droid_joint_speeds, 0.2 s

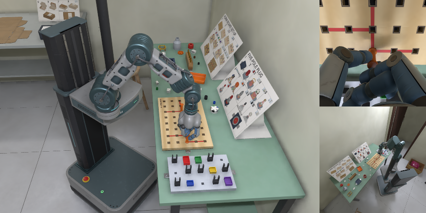R joints 39 -70 30 109 0 41 36, 511 91 66, 0 -1 -100, 100 -8 0, 8, tips 0 -14 158, -15 0 130, 0 13 159, 23 0 97. Torso joints 579. Base. Camera 934 -705 1042, -45 60 -66, 80 60 1

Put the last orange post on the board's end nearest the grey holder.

[0.00, 0.00, 0.00, 0.00, 0.00, 0.00, 0.00, 0.97, 0.000, -0.031, -0.001, 0.000, 0.000, 0.000, 0.000, 0.029, 0.006, 0.000, 0.000, 0.000, 0.000, 0.000, 0.000, 0.00]
